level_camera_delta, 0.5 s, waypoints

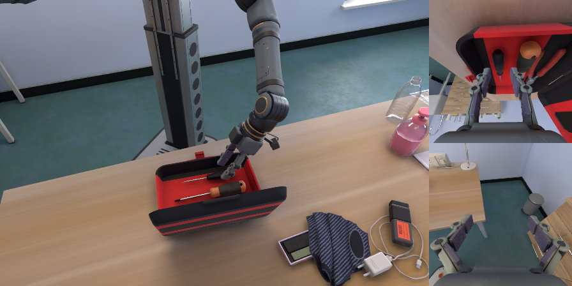R -739 373 651, 3 50 -87, -100 -4 -5, 106. L 16 637 530, -49 87 -9, 18 0 -98, 41. Camera 692, -2 71 70, 100 2 0

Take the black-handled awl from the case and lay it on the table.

R500500500500500500500 L498526500500500500500
